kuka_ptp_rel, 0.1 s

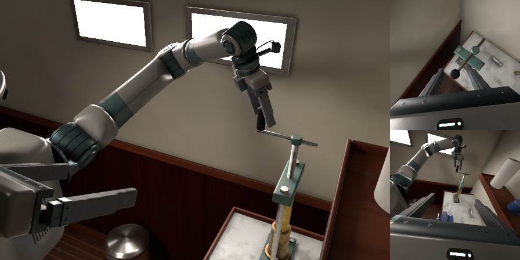R joints 93 30 -23 116 -68 88 14, 426 -50 1588, 13 86 -49, 99 -10 8, 128. L joints 147 71 -116 103 91 -108 -110, 515 570 1415, 26 27 -93, 71 -70 -1, 70. Torso joints 860. Camera 738 -344 1921, -38 77 -52, 90 44 0

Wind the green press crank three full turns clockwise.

L: PTP_REL {A1 0.03, A2 -0.02, A3 0.02, A4 -0.01, A5 -0.01, A6 -0.05, A7 -0.04}
